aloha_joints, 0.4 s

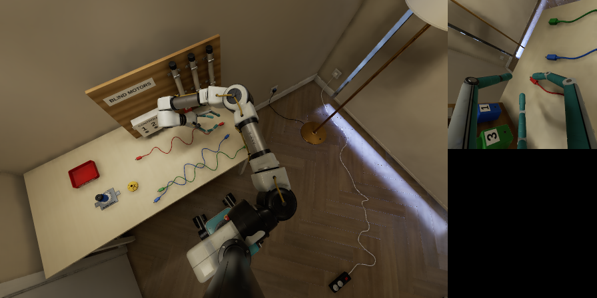R joints 106 20 -121 76 -101 115 148, 570 -286 90, -13 -81 -57, 8 57 -82, 53, tips 0 -33 200, 28 16 200, -29 16 200. Torso joints 278. Camera 111 -37 976, 30 -20 -93, -56 -83 0
[1.857, 0.353, -2.104, 1.327, -1.762, 2.006, 2.577, 0.30, 0.000, -0.033, 0.200, 0.028, 0.016, 0.200, -0.029, 0.016, 0.200, 0.278]

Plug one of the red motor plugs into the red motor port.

[1.922, 0.369, -2.117, 1.384, -1.737, 2.006, 2.614, 0.31, 0.000, -0.033, 0.200, 0.029, 0.017, 0.200, -0.029, 0.016, 0.200, 0.237]
